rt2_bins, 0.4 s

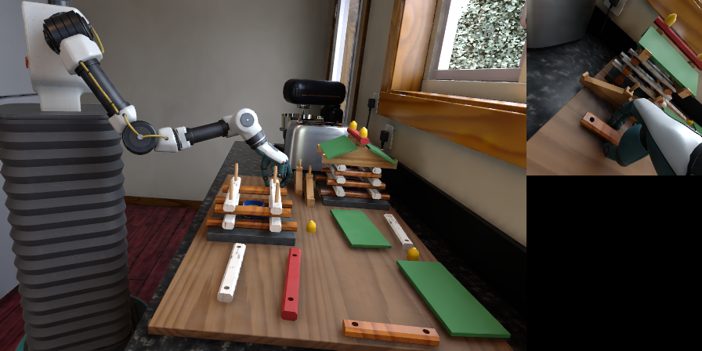R 566 -408 30, 2 -1 -100, 87 -49 2, 32, tips 15 24 124, 24 70 126, 6 71 125, -10 40 66, -21 39 59. Base. Camera 16 -1334 366, 46 84 -28, 88 -46 6

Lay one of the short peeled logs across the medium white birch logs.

0 128 128 128 128 128 128 234 128 134 128 128 120 128 128 122 128 128 128 128 128 128 128 128 128 128
